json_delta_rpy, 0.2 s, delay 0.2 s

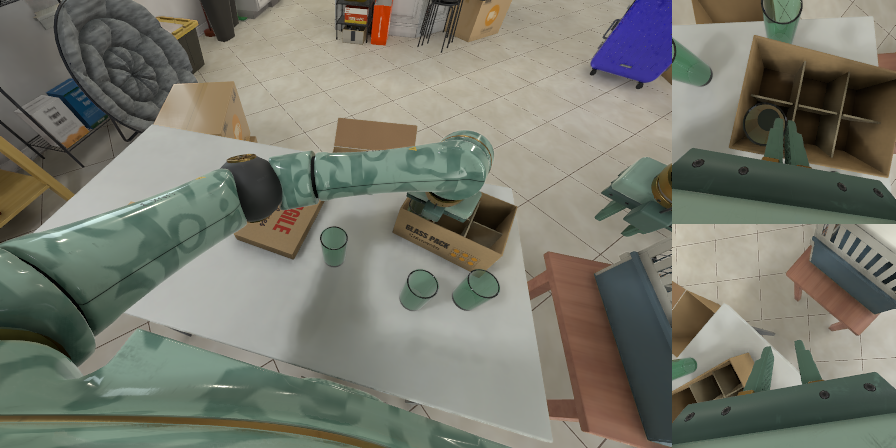R 505 -369 982, 33 -23 -92, -57 -82 -1, 30. L 523 -94 894, 38 -10 -92, -30 -95 -2, 5. Base. Head 15 56. Camera 147 18 1332, 55 15 -82, 26 -97 0

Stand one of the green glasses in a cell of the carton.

{"right": {"position": {"x": -17.7, "y": -0.9, "z": -11.4}, "rotation": {"roll": -0.1, "pitch": 0.3, "yaw": -6.1}}, "left": {"position": {"x": 0.0, "y": 0.0, "z": 1.0}, "grip": 0.18}}
